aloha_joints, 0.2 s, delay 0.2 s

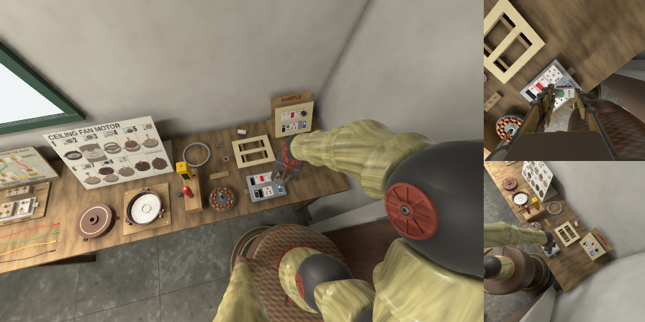R joints -26 -14 49 115 0 30 31, 352 154 133, 1 0 -100, -9 -100 0, 43. Torso joints 239. Camera 31 214 908, 39 15 -91, 35 -94 0
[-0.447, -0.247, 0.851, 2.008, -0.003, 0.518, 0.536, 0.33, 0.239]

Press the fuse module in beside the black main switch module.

[-0.604, -0.273, 0.857, 2.058, 0.020, 0.487, 1.247, 0.25, 0.239]
